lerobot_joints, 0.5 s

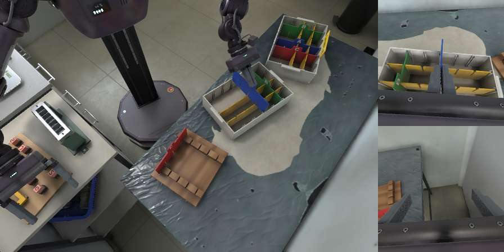R joints 20 53 7 104 -71 -24 -105, 599 -357 289, 75 23 -63, 28 -96 -1, 110. L joints 64 92 -97 127 -8 -40 -82, 494 350 160, 77 8 -63, 10 -99 0, 2. Torso joints 722. Base. Camera 816 -54 825, -39 15 -91, 47 88 -5
{"right_j1.pos": 19.8, "right_j2.pos": 52.7, "right_j3.pos": 7.2, "right_j4.pos": 103.5, "right_j5.pos": -70.8, "right_j6.pos": -24.3, "right_j7.pos": -105.2, "right_grip.pos": 100, "left_j1.pos": 64.1, "left_j2.pos": 91.6, "left_j3.pos": -96.9, "left_j4.pos": 127.0, "left_j5.pos": -7.9, "left_j6.pos": -39.8, "left_j7.pos": -81.8, "left_grip.pos": 2, "t1.pos": 721.6, "forward.pos": 0.0, "left.pos": 0.0, "turn_left.pos": 0.0}

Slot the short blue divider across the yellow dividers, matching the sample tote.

{"right_j1.pos": 19.9, "right_j2.pos": 52.7, "right_j3.pos": 7.1, "right_j4.pos": 103.4, "right_j5.pos": -70.8, "right_j6.pos": -24.3, "right_j7.pos": -105.2, "right_grip.pos": 100, "left_j1.pos": 60.2, "left_j2.pos": 88.1, "left_j3.pos": -99.6, "left_j4.pos": 123.2, "left_j5.pos": 0.5, "left_j6.pos": -39.7, "left_j7.pos": -86.2, "left_grip.pos": 0, "t1.pos": 721.4, "forward.pos": 0.0, "left.pos": 0.0, "turn_left.pos": 0.0}
